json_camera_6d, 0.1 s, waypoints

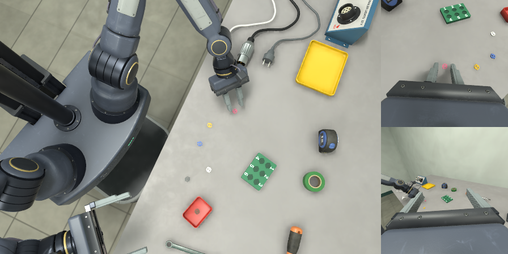R -123 207 623, 94 -31 14, 33 93 -18, 110. L 144 -73 940, 29 73 61, -90 43 -9, 30. Camera 937, -1 -22 -98
{"right": {"position": [-0.123, 0.207, 0.623], "rotation": [0.071, -0.211, -0.975, 0.333, 0.926, -0.176], "gripper": 0.110}, "left": {"position": [0.144, -0.073, 0.940], "rotation": [0.335, 0.523, -0.784, -0.897, 0.432, -0.095], "gripper": 0.030}}

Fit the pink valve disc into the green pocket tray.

{"right": {"position": [-0.123, 0.207, 0.623], "rotation": [0.070, -0.211, -0.975, 0.333, 0.926, -0.176], "gripper": 0.110}, "left": {"position": [0.144, -0.071, 0.939], "rotation": [0.332, 0.516, -0.790, -0.895, 0.436, -0.091], "gripper": 0.030}}
